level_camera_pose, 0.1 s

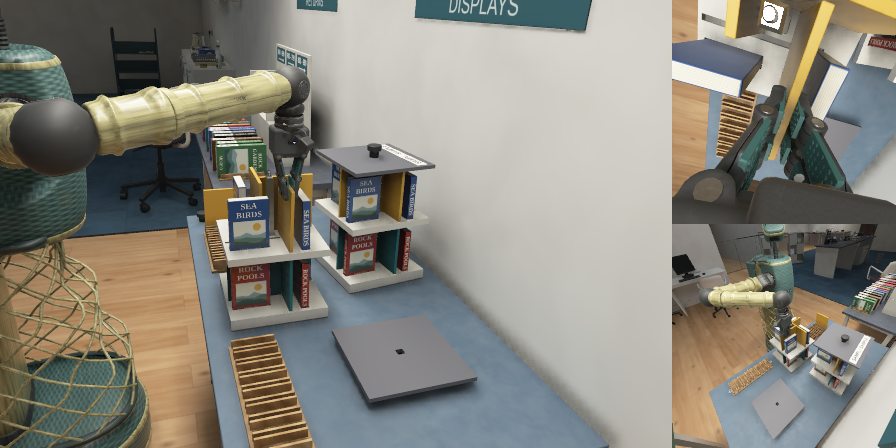R -94 392 1114, -1 100 1, 95 0 32, 8. Base. Camera 725, 1 39 92, 100 -4 0
R476598528499600501595500532008 B500500500

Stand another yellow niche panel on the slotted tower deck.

R476599528500600501595499532000
